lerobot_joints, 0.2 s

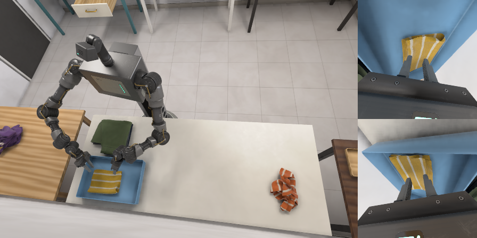R joints 65 32 -86 86 -40 -18 23, 626 -118 889, 40 45 -80, -85 -15 -50, 30. L joints 33 14 -35 95 -61 -62 16, 589 71 889, 53 -29 -80, 85 15 51, 29. Torso joints 820. Base. Camera 662 746 2270, -37 -23 -90, -30 95 -12
{"right_j1.pos": 65.3, "right_j2.pos": 31.7, "right_j3.pos": -86.1, "right_j4.pos": 86.3, "right_j5.pos": -40.0, "right_j6.pos": -18.2, "right_j7.pos": 22.9, "right_grip.pos": 28, "left_j1.pos": 33.0, "left_j2.pos": 14.1, "left_j3.pos": -35.2, "left_j4.pos": 94.7, "left_j5.pos": -61.0, "left_j6.pos": -61.6, "left_j7.pos": 16.0, "left_grip.pos": 26, "t1.pos": 819.5, "forward.pos": 0.0, "left.pos": 0.0, "turn_left.pos": 0.0}

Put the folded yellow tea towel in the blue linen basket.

{"right_j1.pos": 65.4, "right_j2.pos": 31.8, "right_j3.pos": -85.9, "right_j4.pos": 86.5, "right_j5.pos": -40.4, "right_j6.pos": -18.1, "right_j7.pos": 23.2, "right_grip.pos": 28, "left_j1.pos": 33.1, "left_j2.pos": 13.8, "left_j3.pos": -34.8, "left_j4.pos": 94.8, "left_j5.pos": -62.3, "left_j6.pos": -61.8, "left_j7.pos": 16.9, "left_grip.pos": 26, "t1.pos": 819.5, "forward.pos": 0.3, "left.pos": 0.0, "turn_left.pos": 0.0}
